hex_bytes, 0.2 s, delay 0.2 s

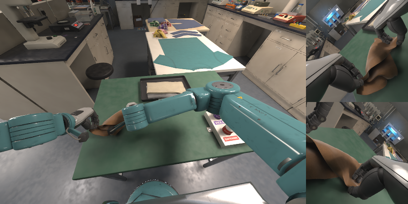R -95 447 269, -1 100 5, -25 -6 97, 20, tips 15 28 125, 21 62 125, 4 63 125. L -256 410 210, 0 100 2, 2 2 -100, 0, tips 16 -42 123, 21 -56 125, 4 -53 124. Base. Head -8 50. Camera 1263, 0 77 64, 100 0 0

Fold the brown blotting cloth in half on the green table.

7FA8177FB7D47F5800FFF8028157F68037ED7F9800800800800800800800800800FF2800800800800800800800800800800800800800800
